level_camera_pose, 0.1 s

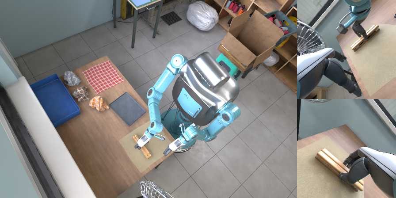R 150 1467 430, 0 100 0, -80 0 -60, 26, tips 16 25 124, 22 66 126, 4 67 125. L 352 1416 404, 0 100 0, 79 0 62, 96, tips 15 12 123, 21 -106 124, 4 -106 125. Base. Camera 1505, 12 87 48, 99 -13 0
R537867358500600500420500440026t500500500i500500500m500500500 L588854351500600500579500562096t500500500i500500500m500500500 B500500500

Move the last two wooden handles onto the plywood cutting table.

R537868358499600500420500440011t503526491i499481494m501493498
